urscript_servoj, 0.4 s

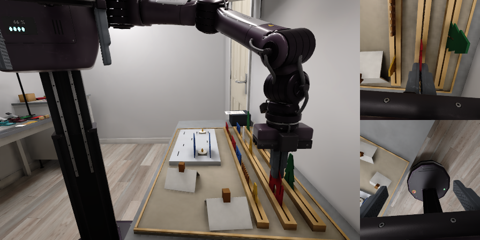R joints 145 -10 -133 96 -29 48 -158, 439 69 378, 0 0 -100, 0 -100 0, 110. L joints 77 57 -107 63 -62 6 65, 504 470 94, 0 0 -100, 56 83 0, 2. Torso joints 838. Base. Camera 739 104 349, -87 41 -27, 45 89 -7
servoj([2.5288, -0.1755, -2.3227, 1.6819, -0.5060, 0.8390, -2.7527]) # right
rq_move(0) # right
servoj([1.3492, 0.9887, -1.8721, 1.1006, -1.0780, 0.0971, 1.1341]) # left
rq_move(250) # left
set_torso([0.838])
set_base([0.000, 0.000, 0.0000])

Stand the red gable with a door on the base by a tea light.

servoj([2.5306, -0.1756, -2.3206, 1.6834, -0.5068, 0.8388, -2.7510]) # right
servoj([1.4917, 1.1975, -1.8782, 1.3785, -1.1870, 0.0374, 1.1720]) # left
rq_move(255) # left
